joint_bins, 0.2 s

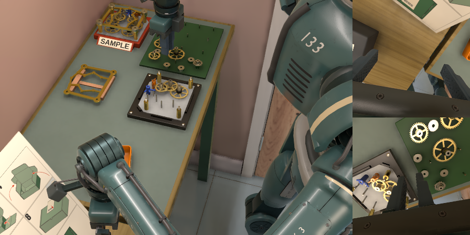R joints 90 77 -113 110 83 -69 61, 372 -384 98, -2 1 -100, -46 -89 0, 18. L joints 57 42 -61 102 67 -100 51, 456 205 137, 0 0 -100, 0 -100 0, 110. Torso joints 501. Base. Camera 331 665 940, 1 -68 -73, -100 -3 1

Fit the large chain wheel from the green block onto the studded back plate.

122 144 128 118 129 134 102 42 128 128 128 128 128 128 128 255 128 128 128 128
